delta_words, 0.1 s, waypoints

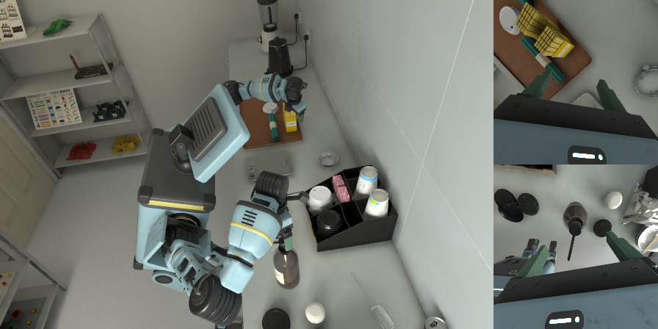R -30 857 579, 0 100 -1, 41 -1 -91, 110. L 88 981 1330, 0 94 35, 58 28 -76, 86. Base. Camera 1165, -10 69 72, 99 15 0

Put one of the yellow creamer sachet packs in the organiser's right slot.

R right 0 tipaway 0 L right 2 down 1 away 18 tipaway 1 ccw 8 tipright 3 B500500500
